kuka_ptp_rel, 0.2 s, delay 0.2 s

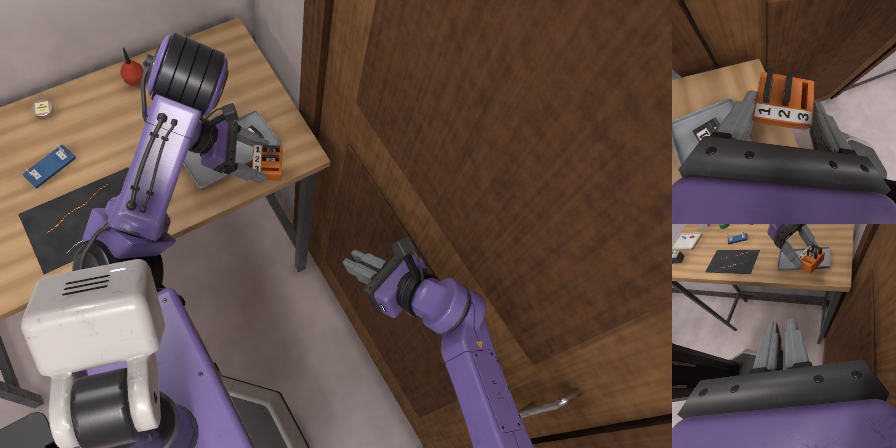R joints 97 26 83 100 124 51 -68, 409 128 1040, -26 77 -58, 95 32 0, 11. L joints 135 25 -48 121 118 -83 40, 389 450 898, 68 -40 -62, -51 -86 0, 68. Torso joints 749. Camera 139 -111 2002, 26 30 -92, 86 -50 8

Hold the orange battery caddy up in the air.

R: PTP_REL {A1 -0.68, A2 -6.88, A3 -0.56, A4 -7.07, A5 -0.52, A6 3.22, A7 -3.38}
L: PTP_REL {A1 0.39, A2 -4.80, A3 4.04, A4 4.18, A5 -0.85, A6 0.08, A7 -3.07}
L: GRIP(57.5)
SET_torso({t1 -1.1})
